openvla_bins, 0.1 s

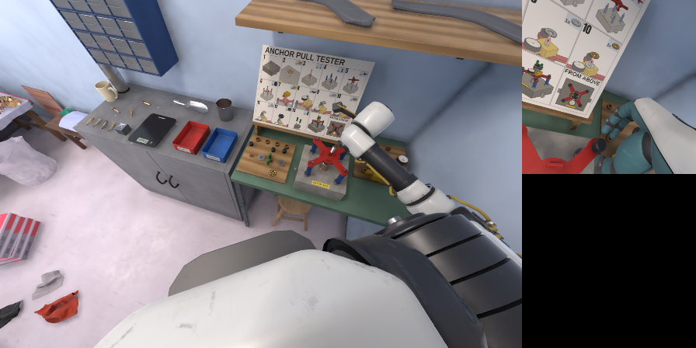R 340 -122 692, -2 50 87, 62 -67 40, 29, tips 15 24 125, 23 69 125, 6 69 125, -10 40 66, -22 39 59. Base. Camera 1537, 0 -52 -85

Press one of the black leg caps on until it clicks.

127 133 126 127 129 127 78 128 128 128 128 128 128 128 128 128 128 128 128 128 128 128 128 128 128
